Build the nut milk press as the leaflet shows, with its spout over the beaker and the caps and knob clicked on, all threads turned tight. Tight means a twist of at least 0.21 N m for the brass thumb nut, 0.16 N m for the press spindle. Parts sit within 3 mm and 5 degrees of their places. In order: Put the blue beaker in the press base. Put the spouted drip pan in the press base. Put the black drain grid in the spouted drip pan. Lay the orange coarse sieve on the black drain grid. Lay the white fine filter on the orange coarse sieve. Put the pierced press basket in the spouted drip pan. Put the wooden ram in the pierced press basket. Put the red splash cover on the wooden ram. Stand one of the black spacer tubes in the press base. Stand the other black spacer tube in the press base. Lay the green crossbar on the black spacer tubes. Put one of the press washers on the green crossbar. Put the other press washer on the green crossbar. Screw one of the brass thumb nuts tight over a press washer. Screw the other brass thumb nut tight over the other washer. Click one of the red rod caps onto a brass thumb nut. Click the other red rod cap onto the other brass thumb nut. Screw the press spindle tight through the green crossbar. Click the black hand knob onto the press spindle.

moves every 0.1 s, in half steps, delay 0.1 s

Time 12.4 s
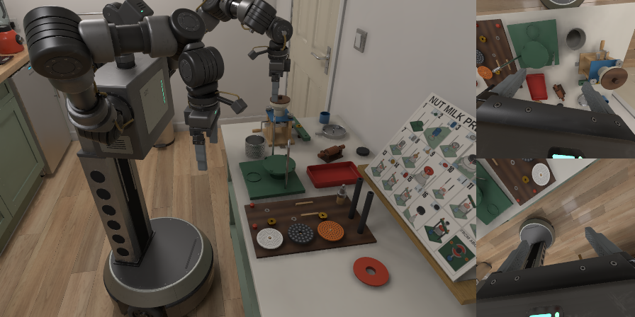C534 R478607416500600500485500401110e416536402 L530613522500600500515500599110e482545566

hold
L507504514500512500500
L517512536500528500500
L532522562500550500500
L543530584500568500494
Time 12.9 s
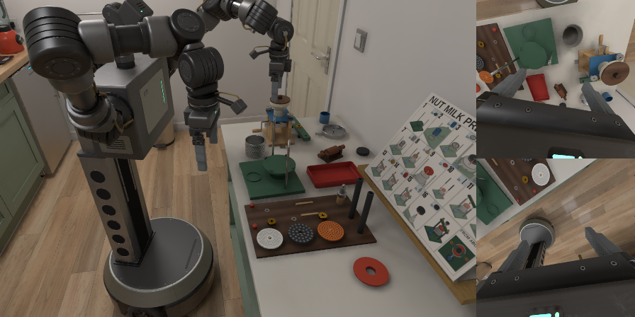C534 R478608415500600500485500401110e416536402 L532615526500600500527500596110e483545568

L550534598500578500500
L551534600500580500494e524514564
L551532600500582500500e531526563
L550534598500582500494e530530557
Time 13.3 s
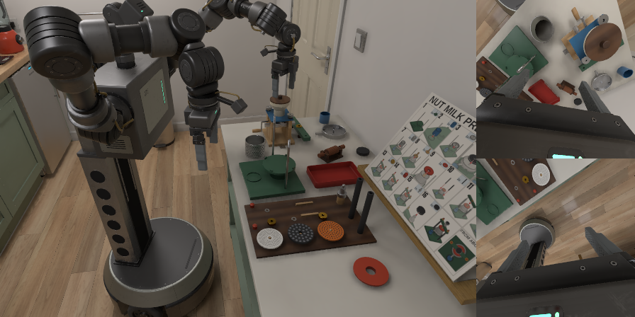C534 R478607416500600500485500401110e416536402 L542622547500600500575500566098e488547583

L552534599500582500500e527530551
L552536599502584499494e526532545
L553538596502588499500e526536536
L555540591502590499494e526540527
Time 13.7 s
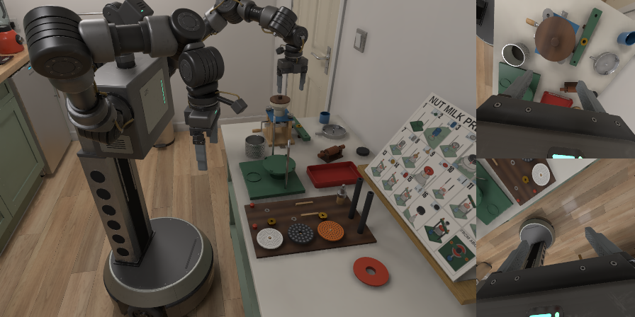C534 R478607416500600500485500401110e416536402 L552629566500600500599500515086e493553592

L557542586508586498500e529544508
L555542578520580495497e524540490
L558544570526574490500e521536488
L563546565529570486500e518534500
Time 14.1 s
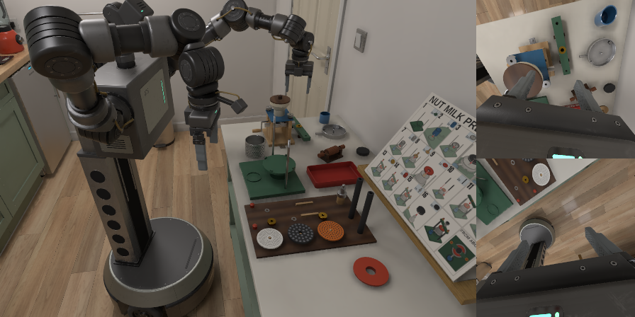C534 R478607416500600500485500401110e416536402 L562637580503600507594500467077e497560593

L566550563527568482500e519538522
L572554561525568479497e520542541
L578560556524556477500e522558545
L583564553523536473500e526570536
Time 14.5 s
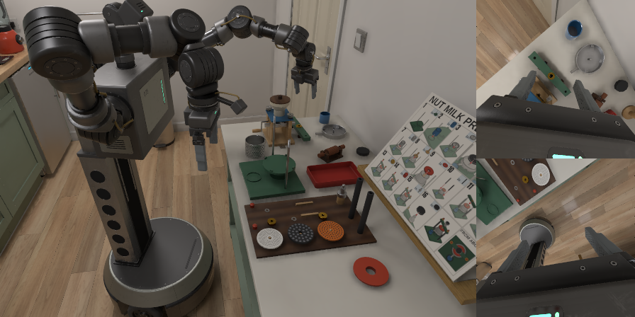C534 R478607416500600500485500401110e416536402 L574647593520596519570500429074e501567596

L584566550522516472500e529584519
L586566549521506470497e529592508
L584568550523502469500e528600498
L584566550523500469500e522604490
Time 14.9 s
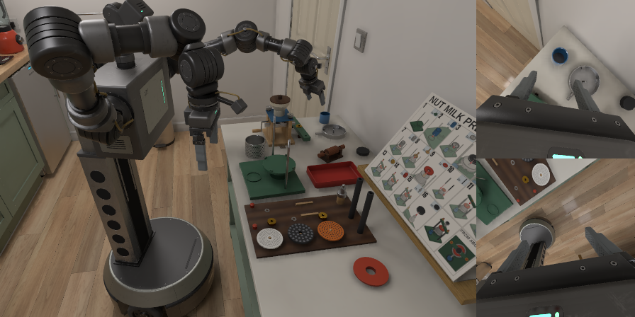C534 R478607416500600500485500401110e416536402 L590659603538587530562500421071e506583600

L575558544520500473500e515594484
L559546534515500477500e513580480
L538526519510500484500e506554486
L517510507e504524494
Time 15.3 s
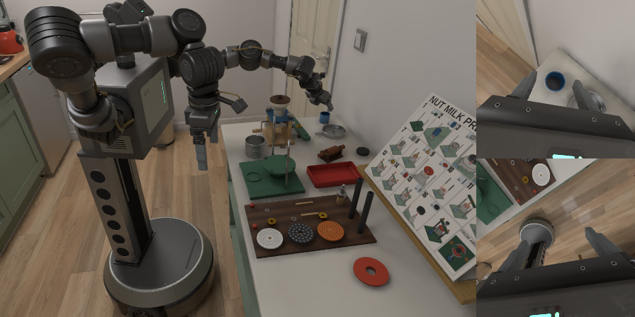C534 R478607416500600500485500401110e416536402 L603670612551576541562501421071e510601597

hold
hold
L501500497
hold
hold
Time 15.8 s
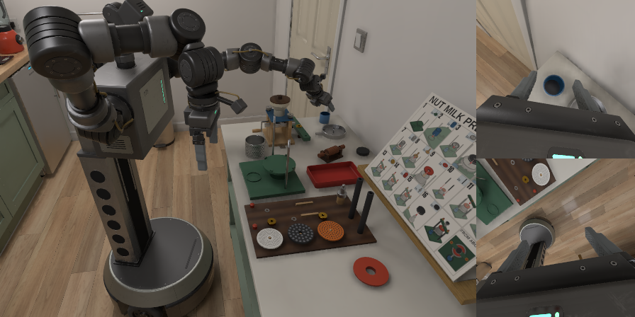C534 R478607416500600500485500401110e416536402 L604671613553574542562500421071e510604596

hold
L500502500
L499518498
L499536498
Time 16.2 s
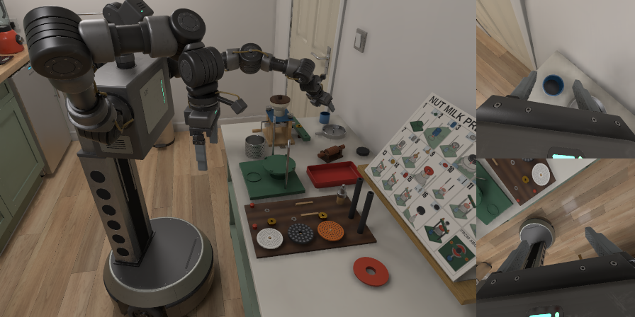C534 R478607416500600500485500401110e416536402 L604672612553574542562500421071e510605596

L501548497
L501548497500498500500
L499542498
L499534498
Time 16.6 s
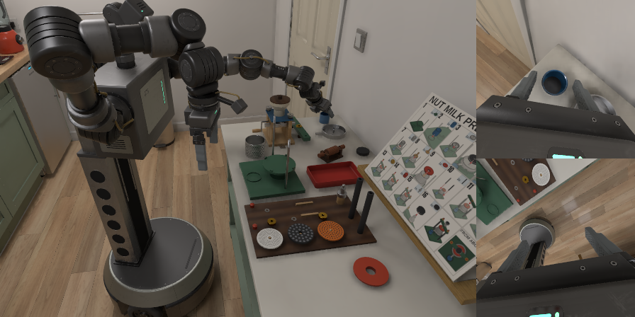C534 R478607416500600500485500401110e416536402 L605681612552574542563500422071e510612593

L500520500
L500510500
hold
hold
